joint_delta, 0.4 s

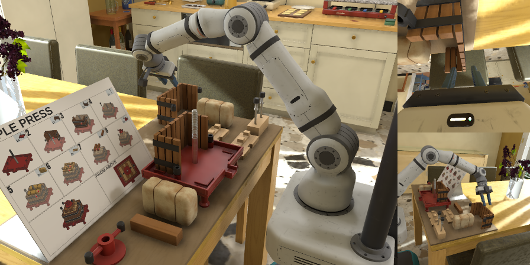R joints 5 37 76 -46 69 103, 685 -203 152, 0 -67 -74, 100 0 1, 36. Torso joints 335. Camera -9 914 625, 40 -79 -46, -89 -46 0

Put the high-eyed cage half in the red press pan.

R520527523482456529500
